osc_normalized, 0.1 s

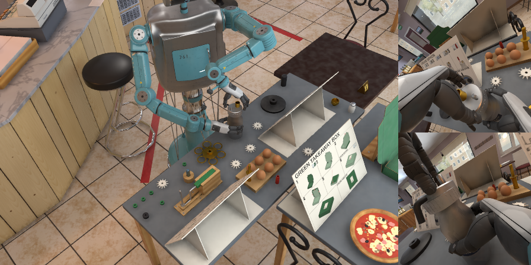R 433 134 86, -40 85 -34, 90 43 0, 72, tips 15 4 125, 21 91 126, 4 91 125. L 435 133 203, 1 0 -100, -44 -90 0, 79, tips 15 1 124, 21 -94 125, 4 -94 125. Base. Camera 1722 -274 1486, -67 11 -73, 24 97 -7

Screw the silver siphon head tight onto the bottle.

[0.000, 0.000, 0.000, 0.000, 0.000, 0.000, -0.20, 0.000, 0.000, 0.000, 0.000, 0.000, 0.000, 0.000, 0.000, 0.000, 0.000, 0.000, -0.039, -0.003, -0.001, 0.152, -0.66, 0.000, 0.000, 0.000, 0.000, 0.000, 0.000, 0.000, 0.000, 0.000, 0.000, 0.000, 0.000]
